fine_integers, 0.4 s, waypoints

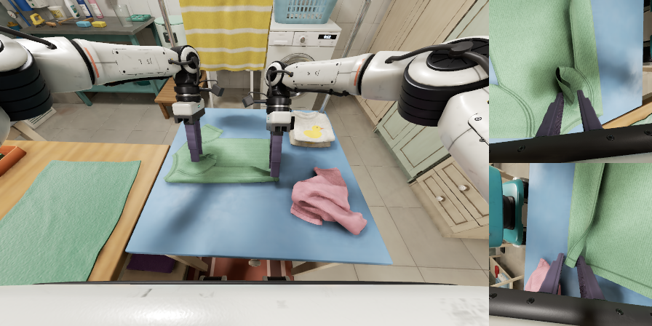R 426 -88 829, -62 2 -78, 78 -3 -63, 28. L 487 153 829, -42 1 -91, -91 3 42, 28. Base. Head 0 52. Camera 145 0 1228, 61 0 -79, 0 -100 0
42615,-8757,82873,-18618,-17946,6335,2769,48702,15344,82945,19533,-20175,-4379,2842,0,0,0,12,9091

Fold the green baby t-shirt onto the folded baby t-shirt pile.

52092,-9030,85392,-21378,-20597,2411,3552,59168,14863,85661,21244,-21930,-1277,3844,15,-3,-2,11,9088
